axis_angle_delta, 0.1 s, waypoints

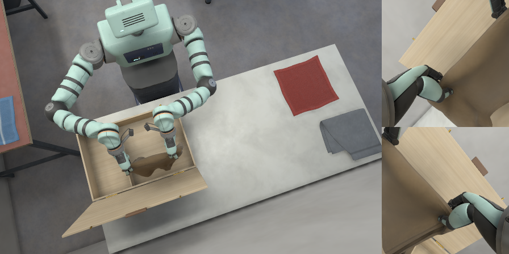R 615 -207 1137, 17 1 -99, 99 1 17, 3, tips 14 36 102, 18 51 106, 2 51 105. L 616 -17 1138, 17 0 -99, -99 1 -17, 2, tips 15 -36 103, 18 -51 105, 2 -49 105. Base. Camera 747 17 2243, -19 7 -98, 31 95 1

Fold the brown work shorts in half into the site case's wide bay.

right position: 1.1 0.0 -2.4; rotation: 0.25 -0.96 -0.12 0.2; gripper: 0.0; thumb: 0.5 3.3 -2.1; index: -0.1 -2.8 -1.5; middle: 0.2 -1.4 -0.7
left position: 1.2 0.1 -2.5; rotation: 0.05 -0.10 -0.99 0.8; gripper: 0.0; thumb: 0.4 -3.2 -2.1; index: -0.2 2.8 -1.5; middle: 0.2 1.2 -0.6
base: 0.0 -0.1 0.0
